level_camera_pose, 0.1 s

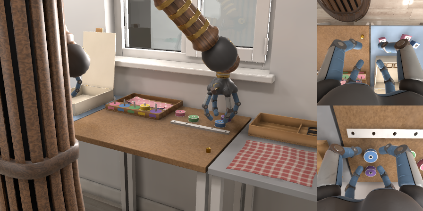R 279 511 1446, 0 100 -1, -25 1 97, 75, tips 0 -47 179, 48 0 179, 0 48 179, -48 0 179. L -433 411 1472, 0 100 0, -96 0 -26, 70, tips 0 45 179, 45 0 178, 0 -45 179, -45 0 179. Base. Camera 560, 0 30 95, 100 0 0
R570628611500600499475501597075t500500500i500500500m500500500r500500500 L392603618500600500404500474070t500500500i500500500m500500500r500500500 B500500500

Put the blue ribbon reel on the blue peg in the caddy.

R570629611500600499475501597073t500502500i497500500m500497500r502500500 Lt500501500i499500500
